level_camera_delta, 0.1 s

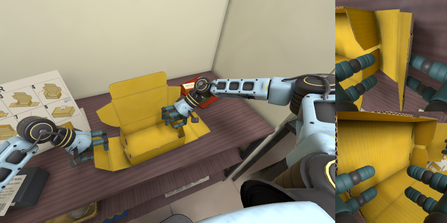R -2 491 378, -67 69 -28, -63 -72 -29, 40, tips 19 -28 112, 19 28 112, -19 28 113, -19 -29 113. L -252 499 261, 43 88 20, -81 47 -36, 39, tips 19 28 112, 19 -28 112, -19 -28 113, -19 28 112. Base. Camera 576, 0 73 68, 100 0 0

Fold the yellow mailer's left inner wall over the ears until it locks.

R497512501496498505501t500499500i500500500m500500500r500484505 L540503521504500491501t500501500i500500500m500500500r500500500
